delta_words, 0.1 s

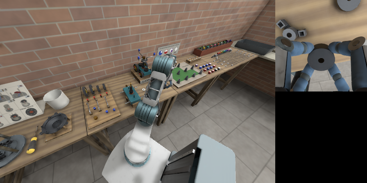R 258 618 665, 0 100 0, 85 0 -52, 46, tips 0 -33 156, 33 0 156, 0 33 156, -32 0 156. Base. Head -54 46. Camera 1558, 0 72 69, 100 0 0

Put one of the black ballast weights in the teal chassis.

R left 53 up 22 away 4 tipaway 0 close 15t500527487i458500475m500457473r542500474 B500500500
